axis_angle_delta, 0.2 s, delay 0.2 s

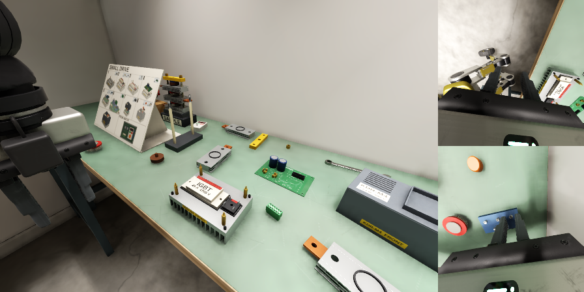R 511 -533 48, 0 0 -100, 91 -41 0, 18. L 250 260 141, 0 0 -100, 91 -42 0, 42. Base. Camera 129 18 328, 85 17 -50, 19 -98 0

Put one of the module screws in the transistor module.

right position: 0.0 0.2 -1.8
left position: 0.0 0.0 0.0
base: 0.0 0.0 0.0
